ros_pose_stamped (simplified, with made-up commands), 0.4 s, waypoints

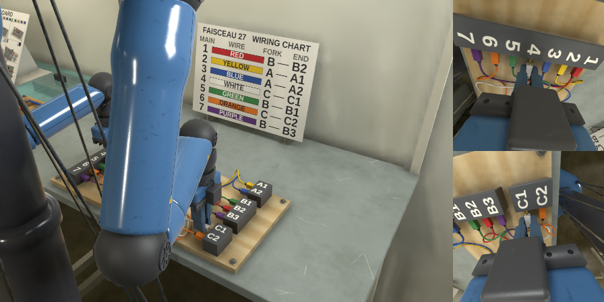R 192 -176 897, 0 -1 -100, -100 0 0, 11. L 274 178 895, 0 0 -100, 100 0 0, 11. Base. Camera -378 -611 1534, 71 46 -53, 54 -84 0
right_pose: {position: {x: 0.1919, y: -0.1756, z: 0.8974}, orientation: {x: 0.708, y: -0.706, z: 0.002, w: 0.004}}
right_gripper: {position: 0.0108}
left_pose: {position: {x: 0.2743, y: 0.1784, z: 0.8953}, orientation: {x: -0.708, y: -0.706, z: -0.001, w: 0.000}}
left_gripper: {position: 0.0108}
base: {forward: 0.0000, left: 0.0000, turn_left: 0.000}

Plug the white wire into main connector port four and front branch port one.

right_pose: {position: {x: 0.1927, y: -0.1826, z: 0.8963}, orientation: {x: 0.708, y: -0.706, z: 0.005, w: 0.007}}
right_gripper: {position: 0.0000}
left_pose: {position: {x: 0.2738, y: 0.1865, z: 0.8948}, orientation: {x: -0.708, y: -0.706, z: -0.001, w: 0.000}}
left_gripper: {position: 0.0000}
